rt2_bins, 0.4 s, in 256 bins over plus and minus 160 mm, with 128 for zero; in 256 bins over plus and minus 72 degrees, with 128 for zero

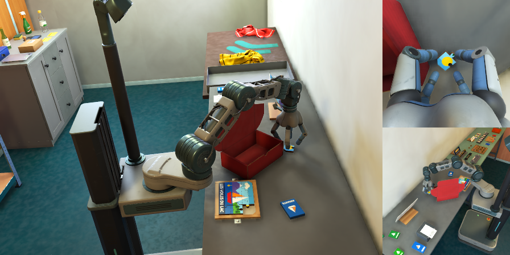R 624 199 44, 0 0 -100, 94 -35 0, 60, tips 0 -39 157, 39 0 158, 0 39 157, -39 0 158. Base. Camera 222 -1209 1022, -1 86 -52, 99 -5 -11

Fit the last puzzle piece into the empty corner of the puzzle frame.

0 129 126 112 128 128 126 175 128 132 128 125 128 128 128 125 128 131 128 128 128 128 128
